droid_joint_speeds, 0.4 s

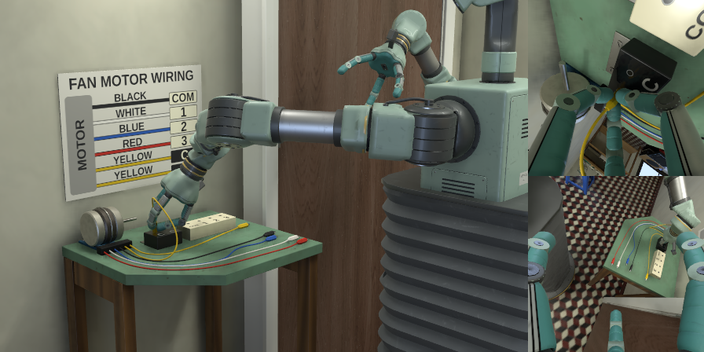R joints 78 36 -32 115 -99 109 -130, 390 -71 354, -6 77 -63, 100 4 -5, 142, tips 0 -82 147, 71 41 147, -71 41 147. L joints 94 35 -113 75 -141 82 -103, 680 353 50, 41 38 -83, -52 -65 -55, 5, tips 0 9 142, 9 -7 144, -8 -8 144. Torso joints 320. Base. Camera -655 1325 534, 69 -69 -22, -71 -71 0

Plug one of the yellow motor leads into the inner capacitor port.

[0.00, 0.00, 0.01, 0.02, 0.00, 0.00, 0.02, 0.00, 0.000, 0.000, 0.000, 0.000, 0.000, 0.000, 0.000, 0.000, 0.000, 0.03, 0.01, -0.01, 0.03, 0.00, 0.02, 0.00, 0.83, 0.000, 0.000, 0.000, -0.003, 0.002, -0.005, 0.002, 0.003, -0.005, 0.000, 0.000, 0.000, 0.000]
